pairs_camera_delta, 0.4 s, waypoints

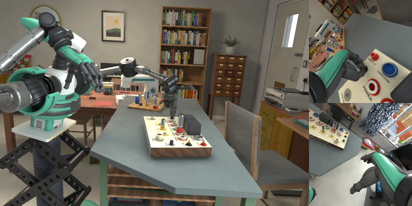R -239 -53 762, -5 97 24, 99 8 -13, 96, tips 15 -12 123, 21 106 124, 4 106 125, -13 107 122, -28 104 102. L 100 61 1268, -6 97 24, -18 22 -96, 10, tips 15 -35 124, 24 -60 125, 6 -60 124, -10 -40 62, -21 -39 56. Base. Camera 433, 5 -97 -24

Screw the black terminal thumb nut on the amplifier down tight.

R: position x=+0 y=+0 z=+1 rotation rx=-0.1 ry=+0.0 rz=+0.0 | L: position x=+0 y=-1 z=+2 rotation rx=-3.4 ry=+51.8 rz=+12.7 grip=-10 thumb thumb_x=+2 thumb_y=-18 thumb_z=-6 index index_x=-2 index_y=+11 index_z=-4 middle middle_x=+0 middle_y=+8 middle_z=-3 ring ring_x=+0 ring_y=-1 ring_z=-4 little little_x=+0 little_y=-1 little_z=-3 | base forward=+0 left=+0 turn_left=+0.0
